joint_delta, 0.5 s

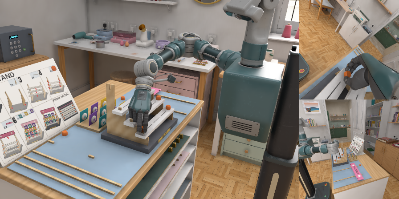R joints 97 26 -99 111 115 -48 -35, 373 115 102, -1 3 -100, -34 94 3, 14, tips 15 33 124, 23 62 125, 5 63 125, -10 43 56, -22 42 51. Torso joints 621. Base. Camera -57 938 624, 41 -82 -40, -89 -46 4

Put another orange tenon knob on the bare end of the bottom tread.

R494500496499493504498486t502524490i498489496m501486494r500499500l501499500 B500500500
